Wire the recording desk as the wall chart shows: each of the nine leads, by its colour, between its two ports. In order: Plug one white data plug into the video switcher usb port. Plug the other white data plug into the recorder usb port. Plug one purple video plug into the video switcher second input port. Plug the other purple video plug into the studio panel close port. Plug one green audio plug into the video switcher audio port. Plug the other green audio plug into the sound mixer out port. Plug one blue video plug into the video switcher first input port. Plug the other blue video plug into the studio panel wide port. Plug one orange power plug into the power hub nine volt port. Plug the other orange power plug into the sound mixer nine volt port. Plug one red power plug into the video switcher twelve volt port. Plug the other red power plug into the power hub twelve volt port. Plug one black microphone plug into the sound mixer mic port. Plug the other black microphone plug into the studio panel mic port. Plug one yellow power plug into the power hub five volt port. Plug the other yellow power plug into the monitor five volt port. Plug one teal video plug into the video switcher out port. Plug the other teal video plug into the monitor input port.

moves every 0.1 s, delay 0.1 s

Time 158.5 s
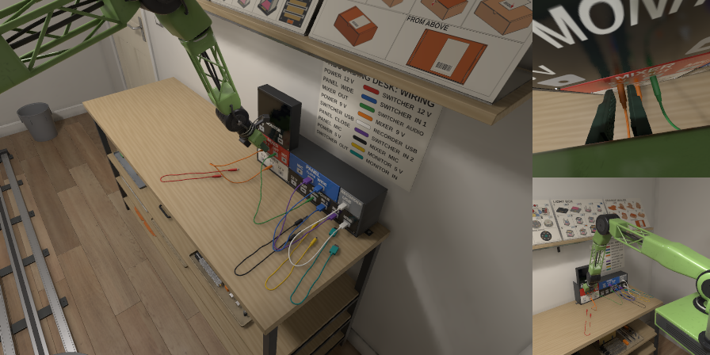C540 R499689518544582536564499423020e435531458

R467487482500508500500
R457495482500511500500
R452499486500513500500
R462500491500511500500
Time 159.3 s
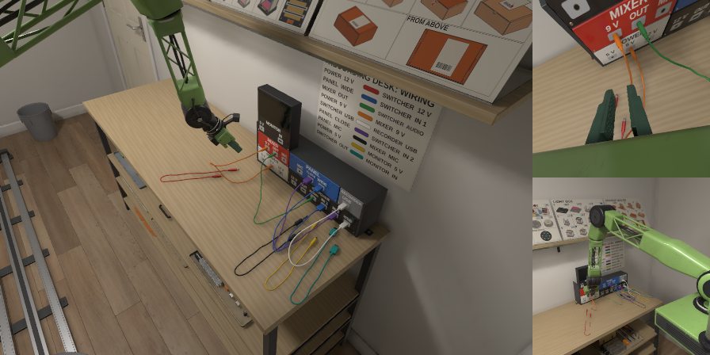C540 R476684508551582527547500412020e423521465

R501500498500501500500 B500500501
R505500494 B500500504
R510500489500502500500 B500500508
R515500485500503500500 B500500512
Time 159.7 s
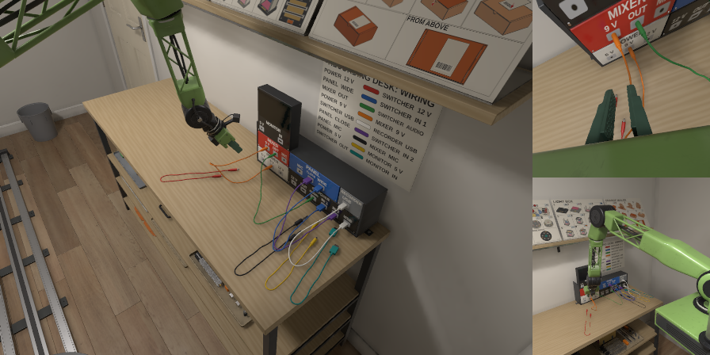C540 R476684508551582527547500412020e423521465

R519500481500503500500 B500500516
R521500478500503500500 B500500518
R522500477500504500500 B501500519
R524500476500504500500 B500500520
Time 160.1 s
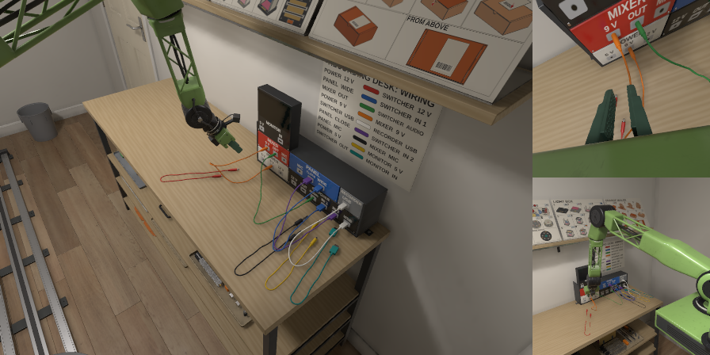C540 R476684508551582527547500412020e423521466

R523501477499504500500 B499500520
R520499479500504500500 B501500518
R517500484500503500500 B501500515
R514501486500502500500 B499500511
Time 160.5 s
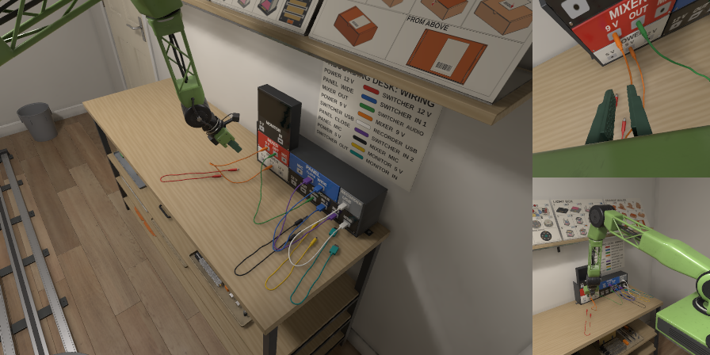C540 R476684509551582527547500412020e422521466

R508498490500501500500 B499500507
R504499496 B501500504
R502502499
hold
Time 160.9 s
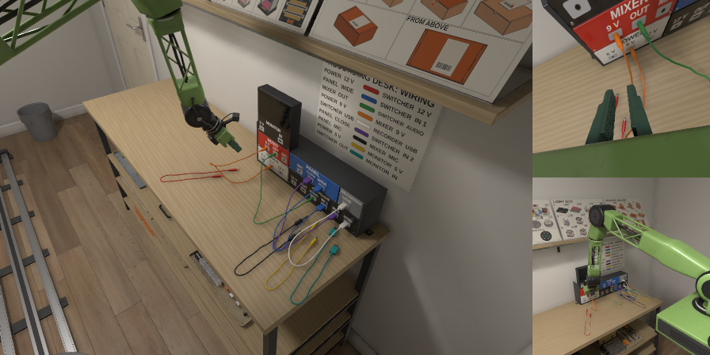C540 R476684509550582527547500412020e422521466

hold
hold
R490501498500503500500
R478500496500507500500
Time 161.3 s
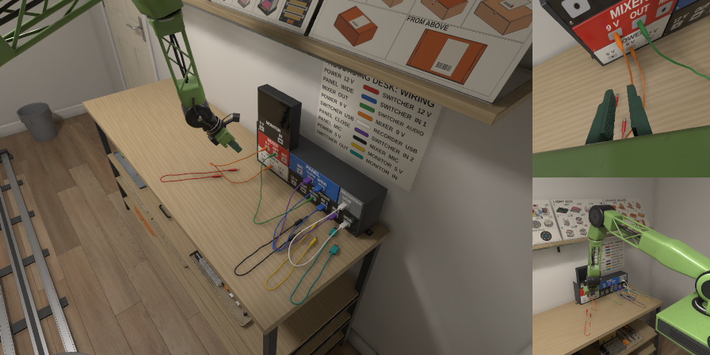C540 R475684508551582527547500412020e421521467

R474500496500508500500
R473503496500509500500
R467510494500511500500
R460518494500513500500
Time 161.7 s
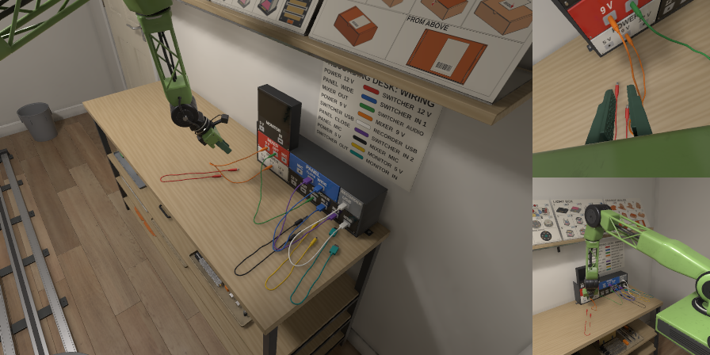C540 R465684506553582521536500407020e415520471

R471532495499514500500
R487542496499513500500
R498541498500511500500
R502530501500508500500
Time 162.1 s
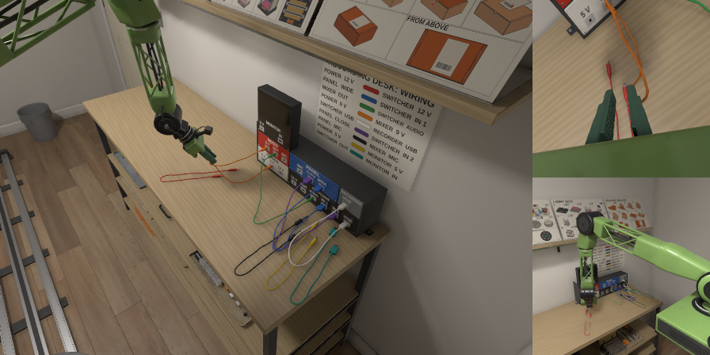C540 R453700504557582509515500401020e407536483

R501515501
hold
R500500500
hold
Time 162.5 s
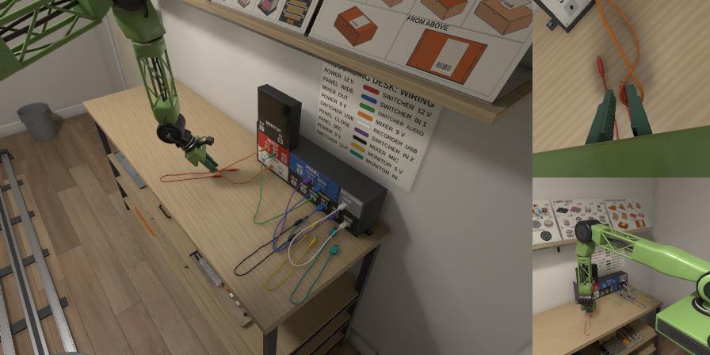C540 R453706504557582506510500400020e407540484

R500498500
R500487501
R500475503
R500468507500499500500
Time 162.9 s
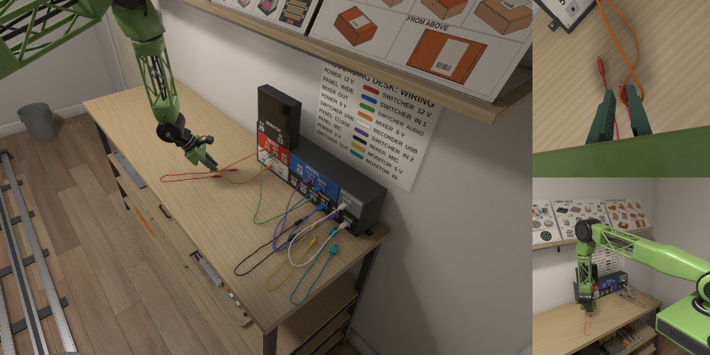C540 R454702504557582506510500401020e406534483

R499470511
R497488521500499499500
R495511527
R496529518500499500500
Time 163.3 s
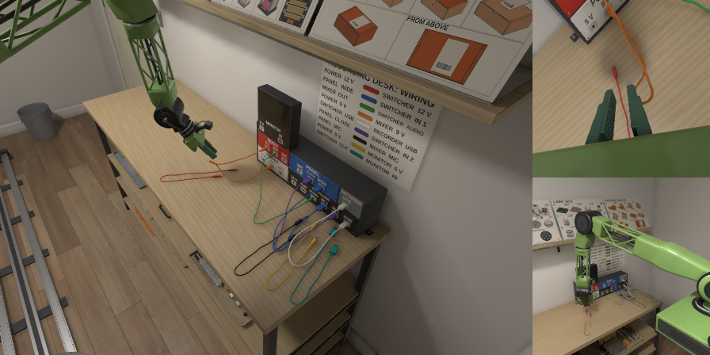C540 R452694511557582507512500401020e402531485

R498535503
R501530490501498500500
R503522482
R505511477
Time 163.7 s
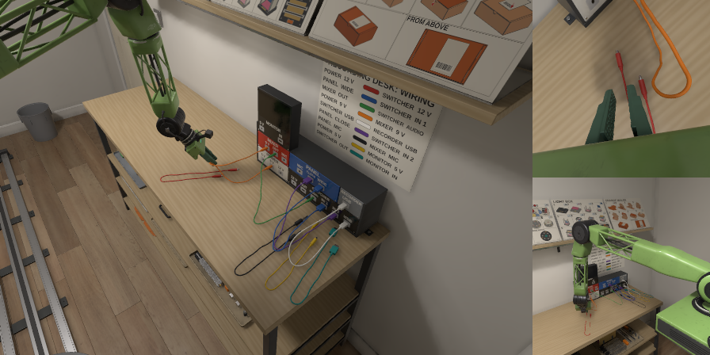C540 R452707512557582508514500401020e405543486

R505504478
R503501487
hold
hold
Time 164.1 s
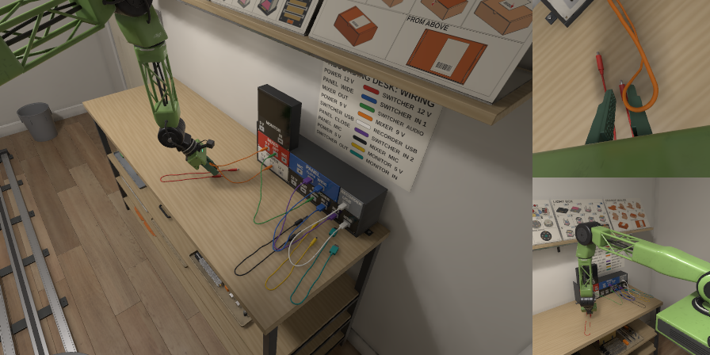C540 R454709504557582509514501401020e408543484

hold
R503505500499499500500
R504510501
R503512500
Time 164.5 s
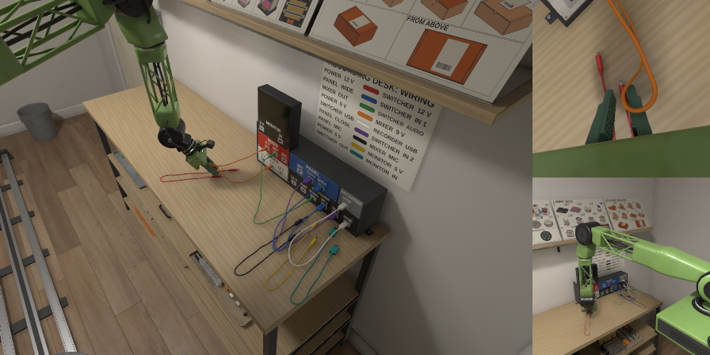C540 R454711504557582508515500401020e409545484

R501510500
R500507500
R500504500
hold
